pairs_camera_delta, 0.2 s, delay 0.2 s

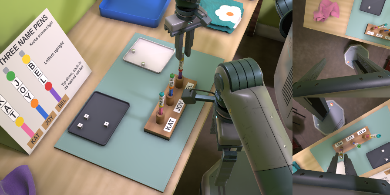R 125 -148 1293, 1 64 77, -88 37 -29, 23. L 167 133 886, 0 64 77, 3 -77 64, 128. Base. Camera 1098, 0 -64 -77

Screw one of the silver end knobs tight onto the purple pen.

R: position x=-3 y=-3 z=+2 rotation rx=-0.6 ry=-42.2 rz=-50.0 | L: position x=-1 y=-2 z=+1 rotation rx=-0.1 ry=+0.1 rz=+0.0 | base forward=+0 left=+0 turn_left=+0.0
